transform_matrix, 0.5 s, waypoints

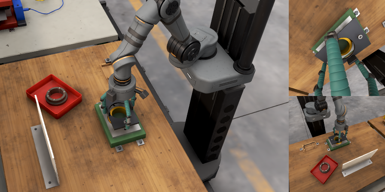R 480 158 81, -1 0 -100, 0 -100 0, 122. Base. Camera 820 1041 1209, -30 -61 -73, -92 38 6
matrix: 1.000 -0.004 -0.005 0.480 -0.004 -1.000 -0.002 0.158 -0.005 0.002 -1.000 0.081; gripper: 0.122
base: 0.000 0.000 0.000

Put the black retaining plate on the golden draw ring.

matrix: 1.000 -0.003 -0.005 0.480 -0.003 -1.000 -0.007 0.158 -0.005 0.007 -1.000 0.068; gripper: 0.100
